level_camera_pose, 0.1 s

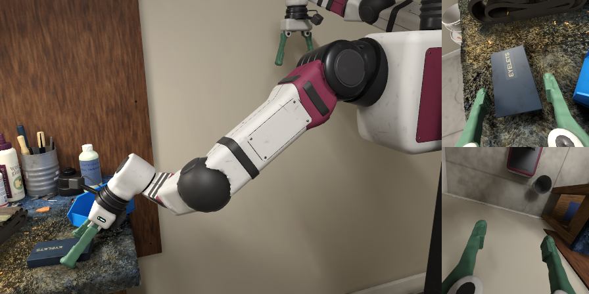R 228 51 1127, 0 100 0, -95 0 -31, 100. L -331 404 683, -66 74 -12, -18 0 98, 98. Camera 421, -1 27 96, 100 4 0
R557513532500600500405500469100 L417601421434574488482500598098

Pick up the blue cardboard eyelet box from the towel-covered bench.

L417601421434574488482500598064
